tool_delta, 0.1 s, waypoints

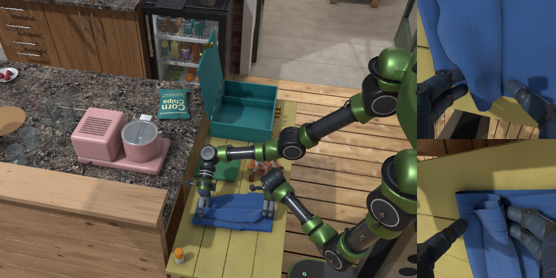R -34 1437 984, -8 91 -41, 19 42 89, 46, tips 0 -32 145, 12 31 147, -12 31 147. L 238 1434 989, -3 99 -15, 16 15 98, 45, tips 0 32 146, 12 -31 147, -12 -30 147. Base. Camera 1472, 0 72 70, 100 1 0

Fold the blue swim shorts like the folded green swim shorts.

R500506496489501500499t500500500i500500500m500500500 L499508501495500500501t500500500i500500500m500500500 B500500500
